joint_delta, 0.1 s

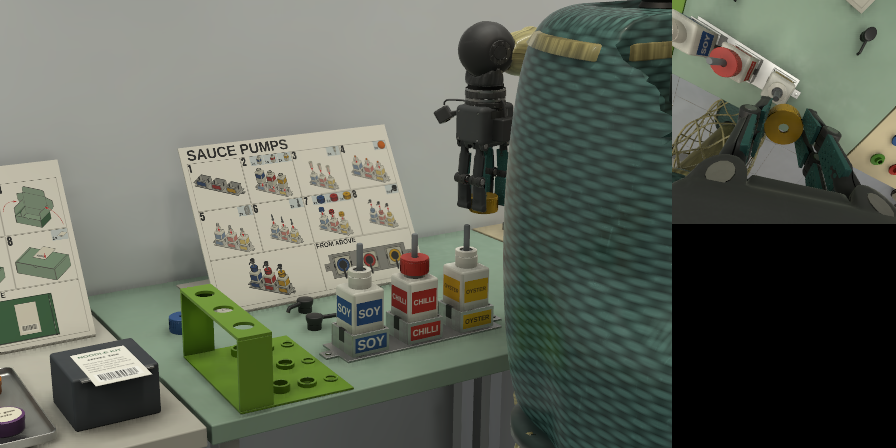R joints 90 49 99 133 96 97 -111, 525 -125 221, 0 0 -100, 24 -97 0, 42. Torso joints 661. Camera -858 918 660, 84 -47 -27, -49 -87 -1

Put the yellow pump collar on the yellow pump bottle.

R503469499480494502331491 T495
